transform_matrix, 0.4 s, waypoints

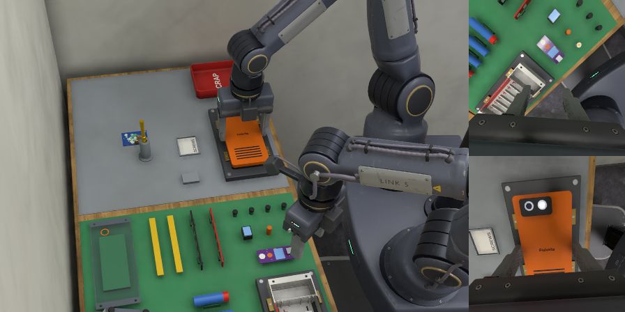R 400 -169 35, 0 0 -100, -99 -16 0, 81. L 310 179 120, 0 0 -100, -68 -73 0, 54. Base. Camera 512 827 1069, -7 -67 -74, -100 5 4
right matrix: 0.157 -0.988 0.000 0.400 -0.988 -0.157 -0.002 -0.169 0.002 0.000 -1.000 0.035; gripper: 0.081
left matrix: 0.733 -0.680 -0.002 0.310 -0.680 -0.733 0.000 0.179 -0.001 0.001 -1.000 0.120; gripper: 0.054
base: 0.000 0.000 0.000

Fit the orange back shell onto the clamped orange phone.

right matrix: 0.163 -0.987 0.002 0.400 -0.987 -0.163 0.000 -0.169 0.000 -0.003 -1.000 0.039; gripper: 0.094
left matrix: 0.733 -0.680 -0.002 0.311 -0.680 -0.733 0.000 0.179 -0.002 0.002 -1.000 0.120
